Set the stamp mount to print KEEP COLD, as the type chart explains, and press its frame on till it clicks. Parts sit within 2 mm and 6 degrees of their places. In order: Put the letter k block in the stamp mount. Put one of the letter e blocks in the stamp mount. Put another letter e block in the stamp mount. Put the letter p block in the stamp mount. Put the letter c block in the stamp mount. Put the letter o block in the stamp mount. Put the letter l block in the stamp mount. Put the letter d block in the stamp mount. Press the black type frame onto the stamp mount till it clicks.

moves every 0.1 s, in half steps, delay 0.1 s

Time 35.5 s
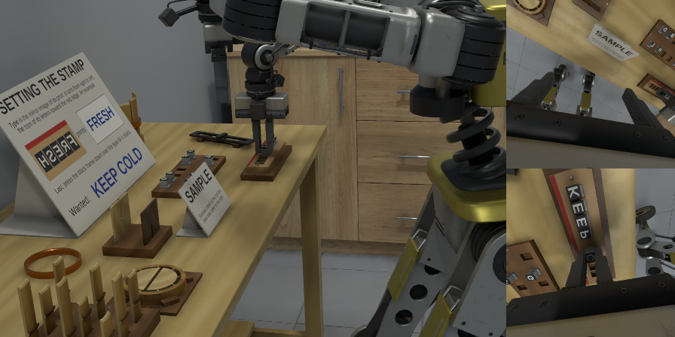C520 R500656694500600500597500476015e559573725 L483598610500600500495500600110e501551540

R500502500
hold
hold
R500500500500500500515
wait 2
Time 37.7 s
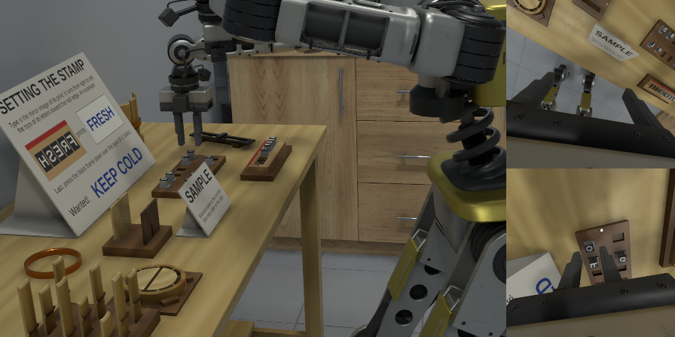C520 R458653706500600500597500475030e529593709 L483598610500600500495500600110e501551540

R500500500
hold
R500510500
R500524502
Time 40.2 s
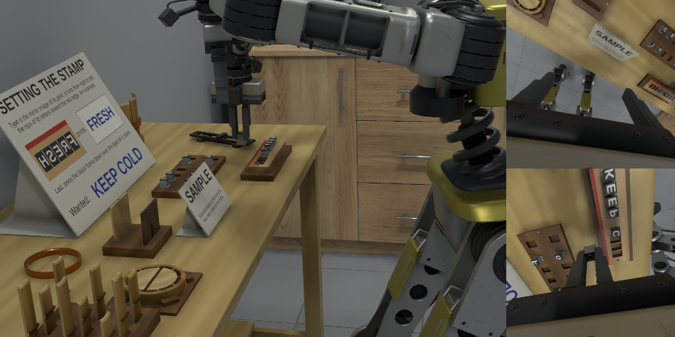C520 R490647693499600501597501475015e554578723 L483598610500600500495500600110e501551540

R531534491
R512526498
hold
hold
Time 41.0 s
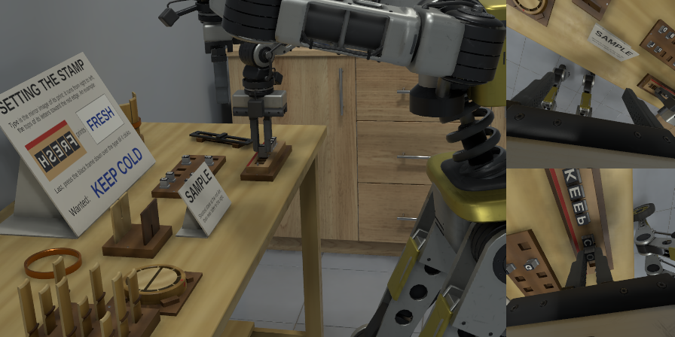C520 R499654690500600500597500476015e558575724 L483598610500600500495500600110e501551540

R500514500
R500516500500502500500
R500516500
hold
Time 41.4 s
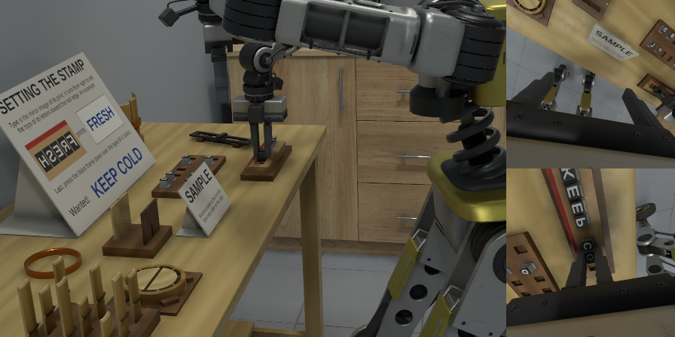C520 R499657690500600500597500475015e557576724 L483598610500600500495500600110e501551540

hold
R500502500500500500515
hold
hold
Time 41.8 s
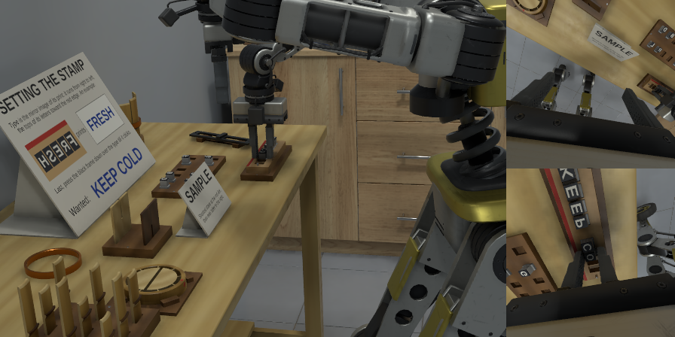C520 R499657690500600500597500475030e557577724 L483598610500600500495500600110e501551540

hold
R498494500
R498474498
R491456491
R461460471
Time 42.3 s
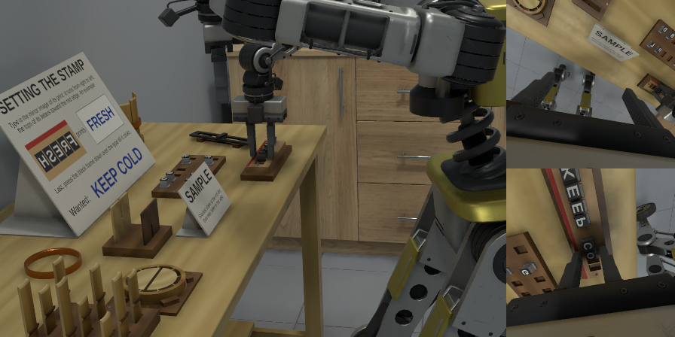C520 R499655690500600500597500475030e557576724 L483598610500600500495500600110e501551540

R432474449
R418490439
R416498435
R416500433
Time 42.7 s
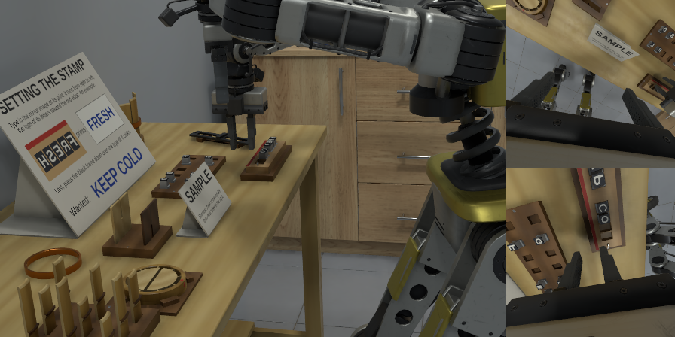C520 R484649679500600500597500475030e542591716 L483598610500600500495500600110e501551540

R416500435
R416504437
R423510441
R447522457
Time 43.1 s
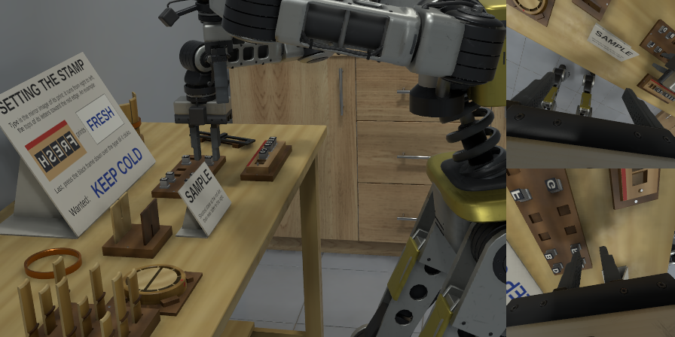C520 R468649666500600500597500475030e528598705 L483598610500600500495500600110e501551540

R471528478
R489520494
R498508498
hold
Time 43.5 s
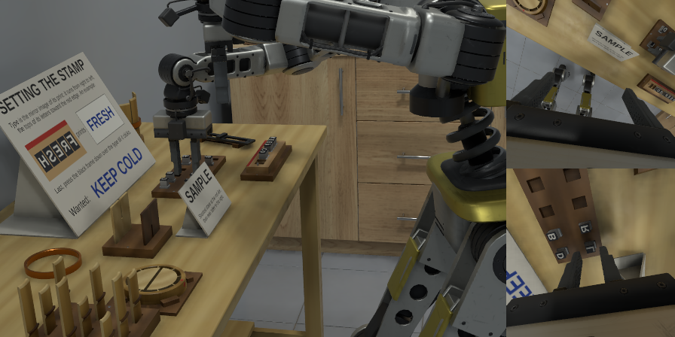C520 R460654660500600500597500475030e521601698 L483598610500600500495500600110e501551540

hold
hold
hold
R500514500
R500528500
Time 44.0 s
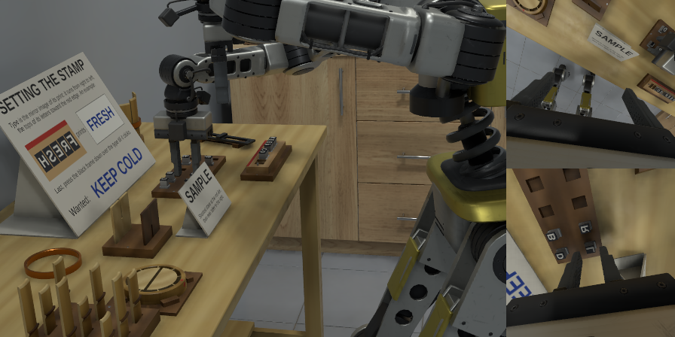C520 R460654660500600500597500475030e521602698 L483598610500600500495500600110e501551540

R500528500
R498520502
R500512500
hold
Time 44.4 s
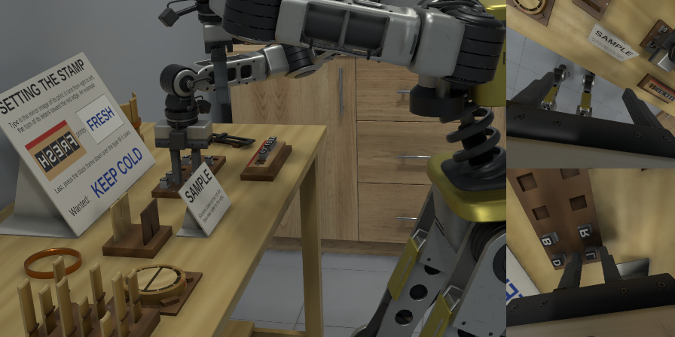C520 R460660660500600500597500475030e522603697 L483598610500600500495500600110e501551540

hold
R500500500500500500480
hold
hold
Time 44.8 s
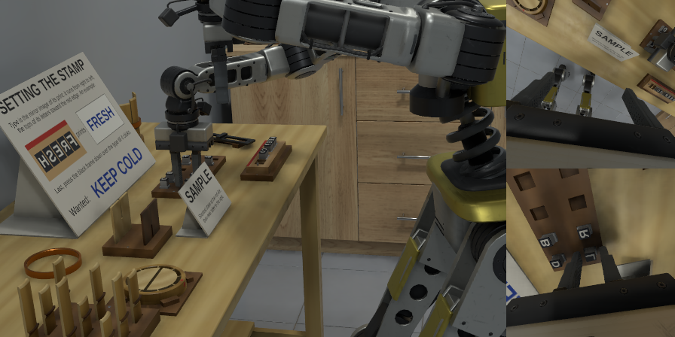C520 R460660660500600500597500475015e522603697 L483598610500600500495500600110e501551540

hold
R500494500
R500474500500500500495
R505450503
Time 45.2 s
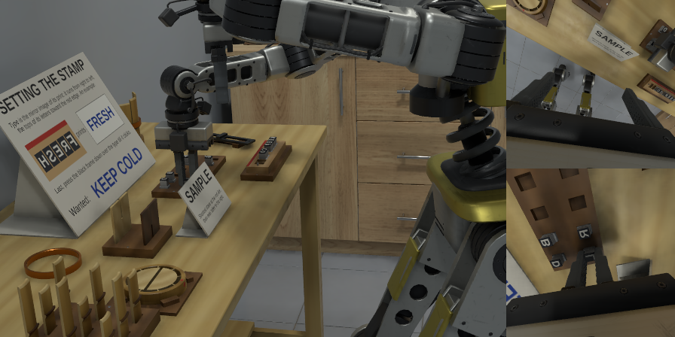C520 R460658660500600500597500475015e521603697 L483598610500600500495500600110e501551540

R527440518
R554444537
R576466552
R587488558
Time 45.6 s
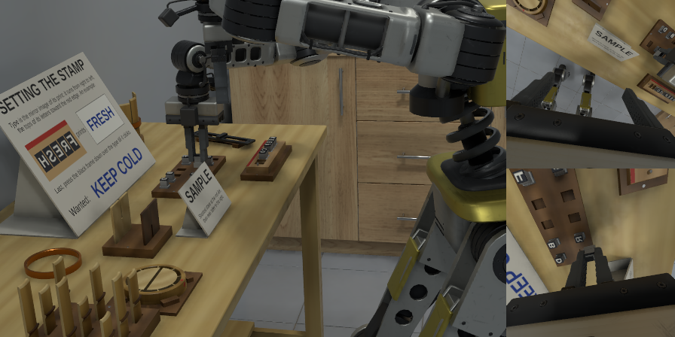C520 R470646667499600500597501475015e530597708 L483598610500600500495500600110e501551540

R592500559
R592504559
R590508560
R583514555
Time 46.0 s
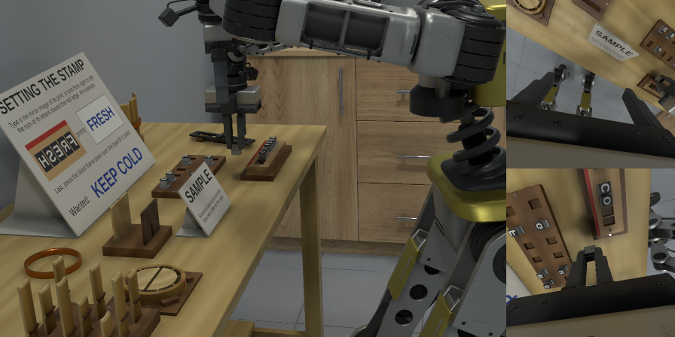C520 R490647680499600500597501475015e549585721 L483598610500600500495500600110e501551540

R556526538
R527534522
R508524511
R501508504
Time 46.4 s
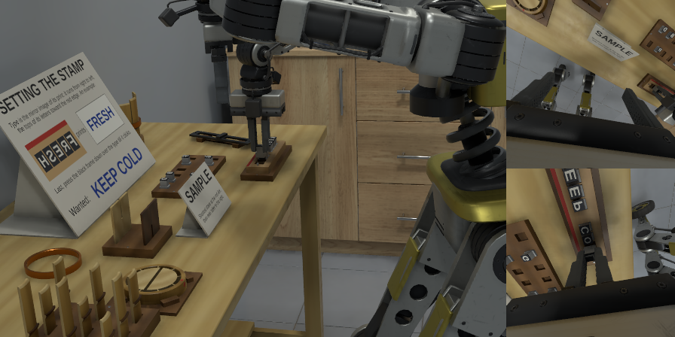C520 R498653686500600500597500475015e556578724 L483598610500600500495500600110e501551540

hold
hold
R500504500
R500510500
R500514500
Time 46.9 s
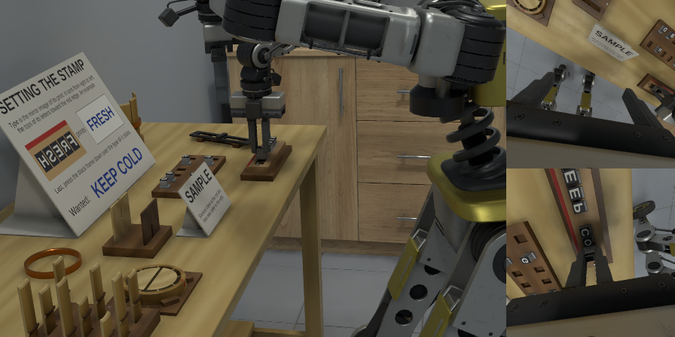C520 R498653686500600500597500475015e556578724 L483598610500600500495500600110e501551540

R500514498
R500514498
R500514500
R500510500
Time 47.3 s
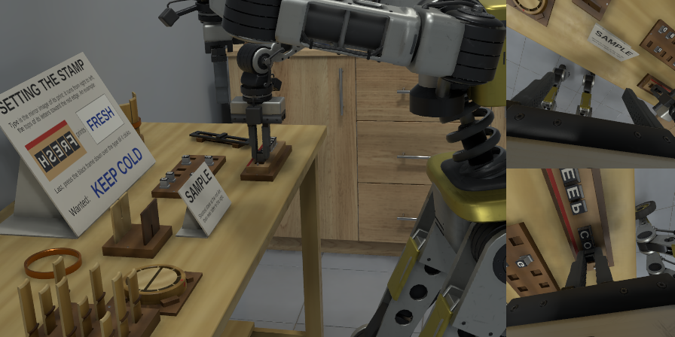C520 R498657686500600500597500475015e555580723 L483598610500600500495500600110e501551540

hold
hold
R500500500500498500515
hold
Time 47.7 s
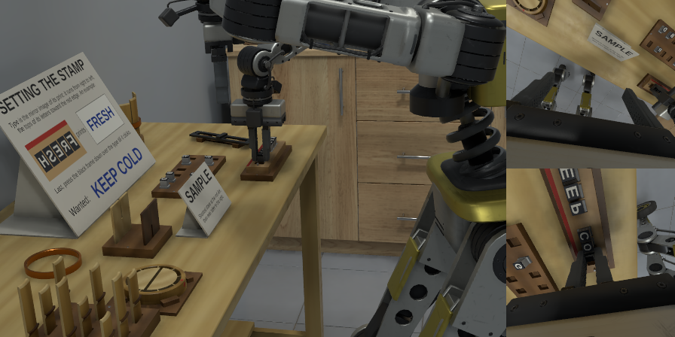C520 R498657686500600500597500476026e555580723 L483598610500600500495500600110e501551540

R500500500500500500500
hold
R500488500
R498468498
